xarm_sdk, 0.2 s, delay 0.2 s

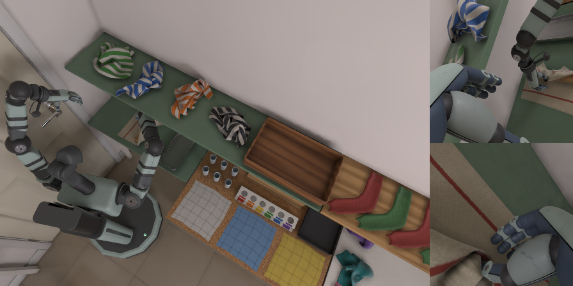R 554 -81 42, -6 -16 -99, 35 92 -17, 23, tips 13 23 104, 18 59 106, 4 57 105, -12 57 102. L 348 104 462, 6 5 -100, -66 76 0, 81, tips 13 10 103, 18 -89 104, 3 -90 105, -11 -90 102. Base. Camera -144 -602 1431, 42 3 -91, 19 -98 6
right.set_servo_cartesian([554.3, -81.4, 41.9, -170.4, 0.2, 158.9])
right.set_gripper_position(238)
right.move_thumb(12.9, 22.5, 104.3)
right.move_index(17.9, 58.8, 105.6)
right.move_middle(3.6, 56.6, 105.4)
right.move_ring(-11.6, 57.4, 102.5)
left.set_servo_cartesian([348.0, 103.8, 461.6, -179.8, 4.4, -139.0])
left.set_gripper_position(850)
left.move_thumb(12.6, 10.3, 103.3)
left.move_index(17.7, -89.0, 104.3)
left.move_middle(3.4, -89.5, 105.3)
left.move_ring(-10.5, -90.1, 102.1)
base.move(0.0, 0.0, 0.0)

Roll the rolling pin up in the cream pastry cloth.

right.set_servo_cartesian([555.9, -76.3, 41.7, -170.4, 0.2, 158.9])
right.set_gripper_position(417)
right.move_thumb(12.9, 10.1, 104.2)
right.move_index(17.4, 61.7, 105.6)
right.move_middle(3.6, 62.4, 105.3)
right.move_ring(-10.5, 62.1, 102.0)
left.set_servo_cartesian([347.2, 103.9, 461.9, -179.8, 4.4, -139.0])
base.move(0.0, -0.2, 0.0)
